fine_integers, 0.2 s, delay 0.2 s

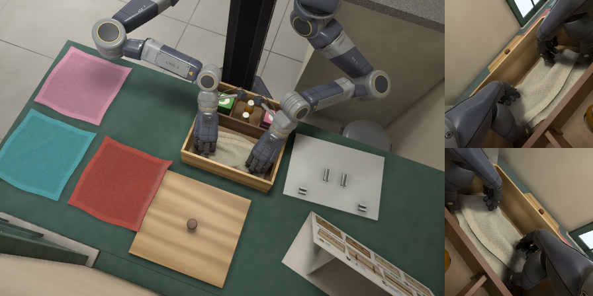R 458 36 29, 1 0 -100, 95 31 1, 50, tips 15 15 124, 21 77 125, 4 81 124, -13 76 122, -28 78 110. L 457 202 29, 2 0 -100, -96 29 -1, 64, tips 15 -10 124, 21 -89 125, 4 -89 125, -12 -85 122, -28 -87 109. Base. Camera 891 154 1130, -36 -6 -93, -33 94 7
45752,3581,2913,18400,25313,119,4974,1529,1457,12398,2093,7747,12480,401,8116,12435,-1266,7555,12199,-2753,7754,10993,45662,20197,2914,-18641,25145,-157,6368,1490,-1000,12428,2112,-8882,12466,360,-8854,12485,-1245,-8464,12181,-2760,-8684,10939,0,0,0

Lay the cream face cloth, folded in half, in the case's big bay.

45788,3607,4426,18402,25319,122,6734,1493,664,12424,2092,8680,12533,396,8840,12461,-1269,8754,12199,-2787,8830,10923,45700,20183,4372,-18639,25150,-146,6667,1493,-671,12416,2074,-8800,12511,401,-8747,12535,-1244,-8736,12172,-2742,-8907,10906,2,2,-3
